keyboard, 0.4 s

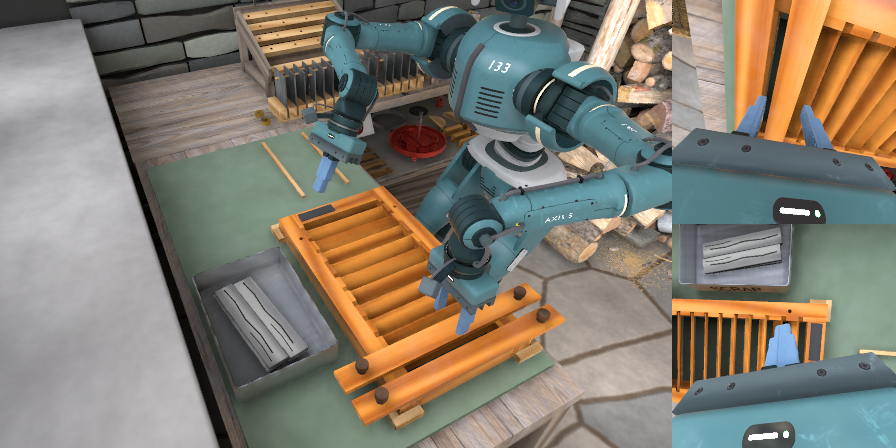R -33 566 773, -36 87 -33, -68 0 74, 0. L 196 631 491, 0 100 0, -47 0 88, 49. Base. Camera 1544, 0 66 76, 100 0 0

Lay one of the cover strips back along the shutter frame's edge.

L> d1 f4 s1
